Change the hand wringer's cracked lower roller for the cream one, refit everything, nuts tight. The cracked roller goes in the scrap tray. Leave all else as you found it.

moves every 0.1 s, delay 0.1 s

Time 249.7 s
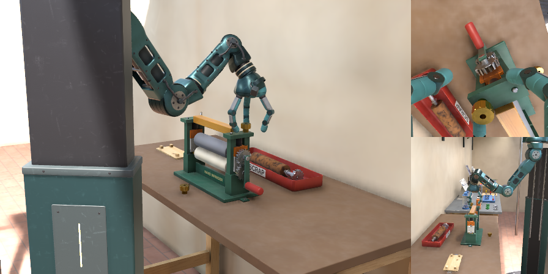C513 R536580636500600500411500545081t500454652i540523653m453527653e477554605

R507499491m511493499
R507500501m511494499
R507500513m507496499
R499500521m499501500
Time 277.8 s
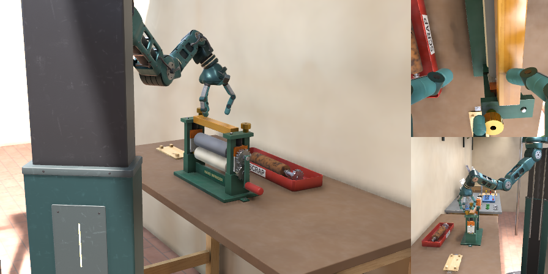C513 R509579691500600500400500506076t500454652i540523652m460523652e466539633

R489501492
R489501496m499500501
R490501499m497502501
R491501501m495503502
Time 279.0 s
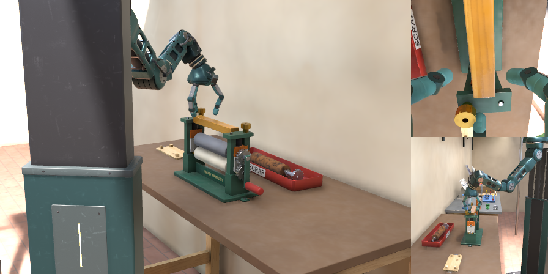C513 R499579691499600499400499504076t500454652i540523652m459524653e461540633

R509499508m499501500
R505499503m505497500
Rm507496500
hold
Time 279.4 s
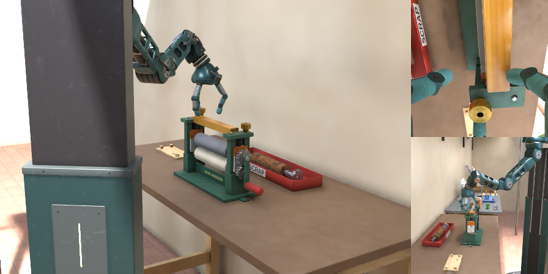C513 R502579695500600499400500505081t500454652i540523652m453527653e463537636

Rm507496499
R501500500m507496499
R505500500m507496499
R509500500m508496499
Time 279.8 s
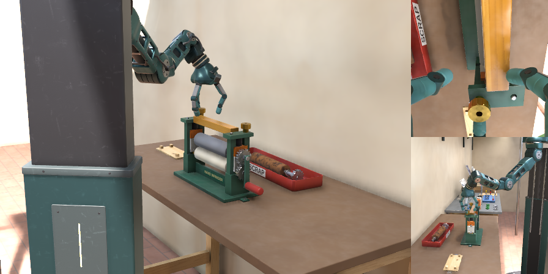C513 R502579695500600500400500505079t500454652i540523652m456525653e463537636

R512500498m508495499
R512500496m509495499
R511500493m510494499
R509499490
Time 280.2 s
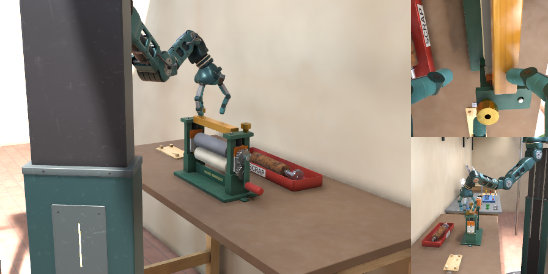C513 R505579696500600500400500505079t500454652i540523652m456525652e465535636

R506499488m511494499
R502500487m511493499
R498500487
R495500488
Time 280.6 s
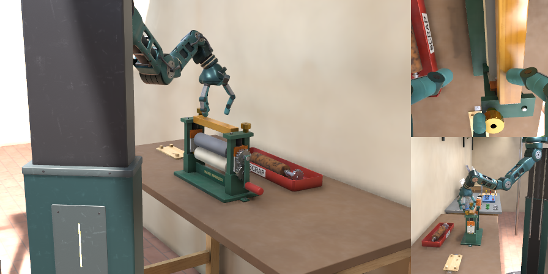C513 R509579692500600500400500506073t500454652i540523652m463521652e466538634

R492501491m501499500
R491501494m498501500
R491500496m496502500
R490500498m494503501
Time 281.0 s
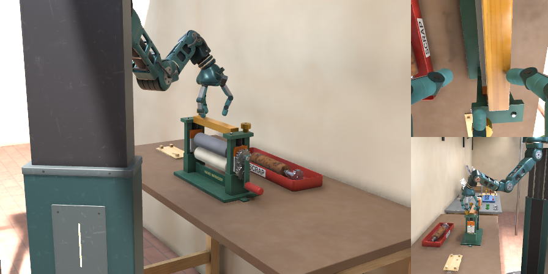C513 R506579688500600500400500506069t500454652i540523652m468518651e464542631

R489501501m492505501
R490501503m491505501
R491501506m490506501
R492501510m489507502
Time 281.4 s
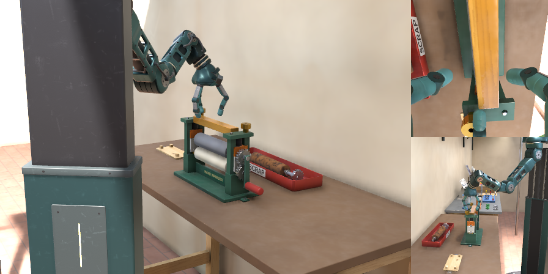C513 R502579687500600500400500505070t500454652i540523652m467519651e462543630

R494501513m487507502
R498501514m486508502
R502501514m487508501
R505500514m490506500
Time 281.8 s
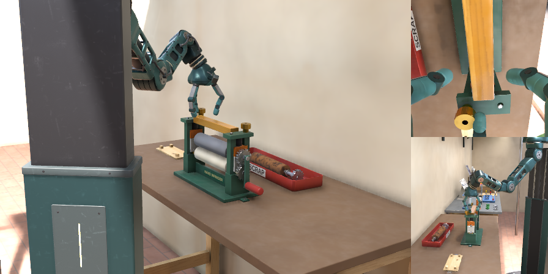C513 R499579690499600499400499504075t500454652i540523652m461523653e461541632

R508500511m495503500
R509499507m503499500
R509499504m507496499
R509499502m508496499
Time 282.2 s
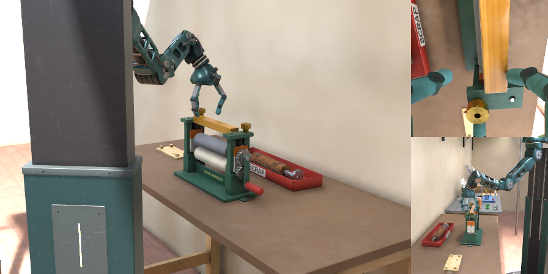C513 R502580695500600499400500505082t500454652i540523652m452528653e462537636

R509500500m507496499
R509500497m507496500
R509500494m508496500
R509500491m509495500
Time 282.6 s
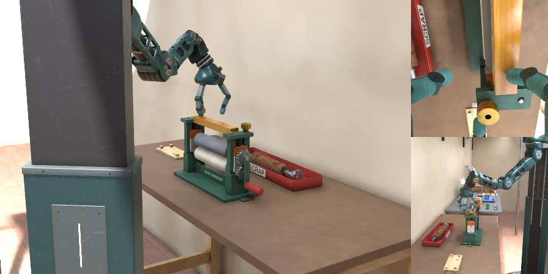C513 R505579695500600500400500505079t500454652i540523652m455526652e465535636

R506500488m510494499
R503500487m511494499
R498501487m510494499
R495501487m507496499
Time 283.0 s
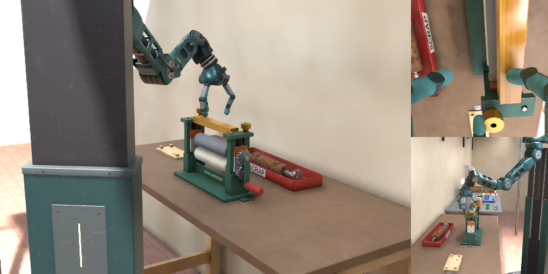C513 R509579692500600500400500506076t500454652i540523652m460523652e466538634

R492501489
R489501492m501500500
R489501496m498501501
R490501499m496503501
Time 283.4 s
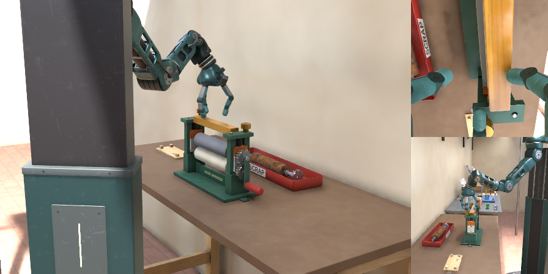C513 R506579687500600500400500506070t500454652i540523652m467519651e464542631

R489501501m494504501
R489501503m491505501
R490501506m490506501
R491501509m488507501
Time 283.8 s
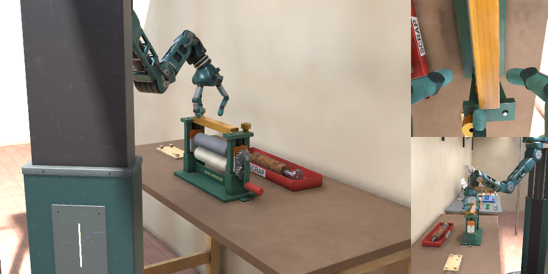C513 R502579687500600500400500506069t500454652i540523652m468518651e462543630

R494501512m487508501
R497502514m485509501
R502501515m486508501
R506500513m489506501
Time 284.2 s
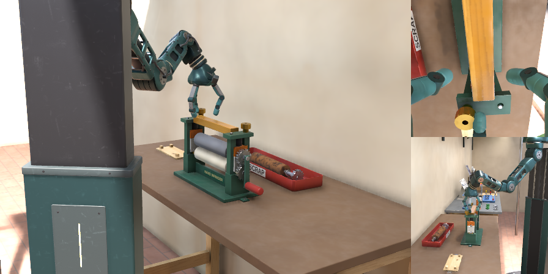C513 R499579690499600499400499505074t500454652i540523652m462522652e461541632

R508500510
R507500507m503499500
R504499503m507496500
Rm508495499
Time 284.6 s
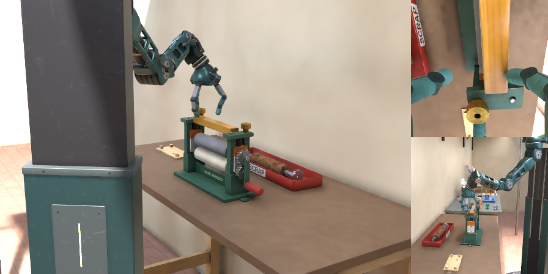C513 R502580695500600499400500505082t500454652i540523652m452528653e462537636

hold
Rm507496499
Rm507496500
R505499500m508496500
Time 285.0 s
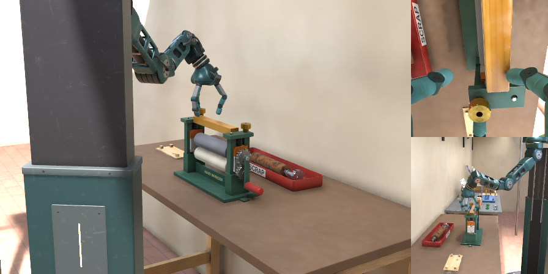C513 R502580695500600500400500505079t500454652i540523652m456526652e463537636

R509499500m508495500
R511500498m509495499
R511500496m509495499
R510500493m510494499
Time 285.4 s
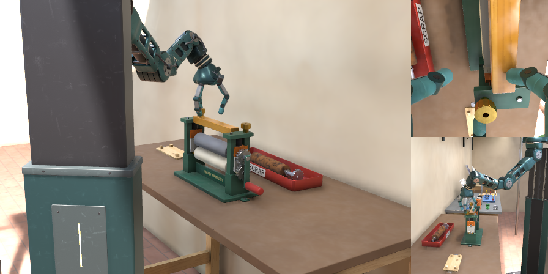C513 R504580696500600500400500505078t500454652i540523652m456525653e464536636

R508500490
R505500488m511494499
R502500487m511493498
R498500487
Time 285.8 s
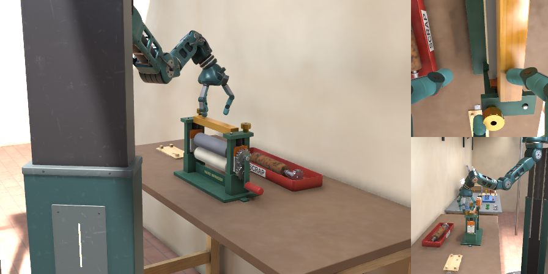C513 R508580693500600500400500506076t500454652i540523652m460523653e466537634

R495500488m505497499
R492500491m501499500
R491501493m498501501
R491501496m496502501
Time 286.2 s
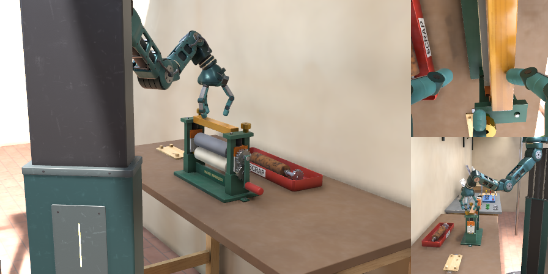C513 R507579688500600500400500506069t500454652i540523652m468518651e465541631

R490501498m494503501
R490501500m492504501
R489501503m491505502
R490501507m490506502
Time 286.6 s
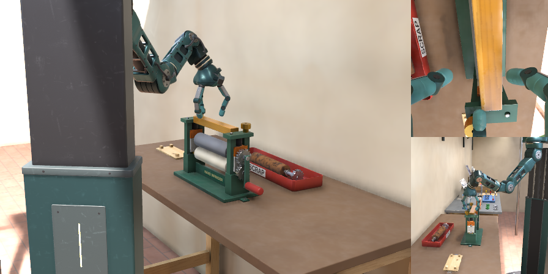C513 R504579687500600500400500506070t500454652i540523652m468519651e463543630

R491501510m488507502
R494501512m487508502
R497501514m485509501
R502501515m487508501
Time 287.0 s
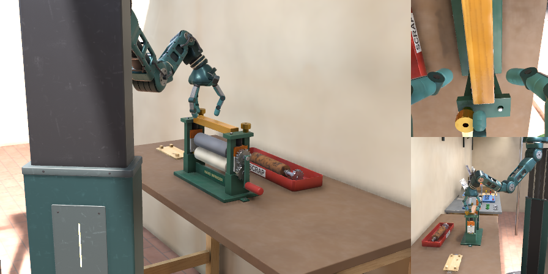C513 R499579689500600500400500505072t500454652i540523652m465520652e461542631

R505500514m490506500
R507500510m495503500
R508499507m503498500
R509499504m507496499
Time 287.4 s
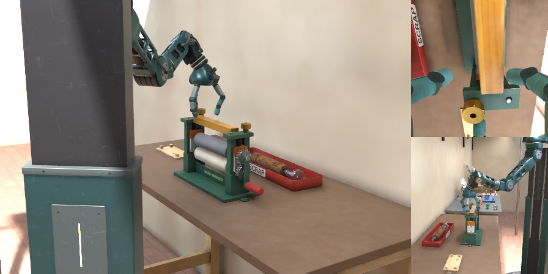C513 R501580694500600499400500505082t500454652i540523652m452528653e462538635

R509499503m508495499
R509500500
R510500497m507496500
R510500494m507496500
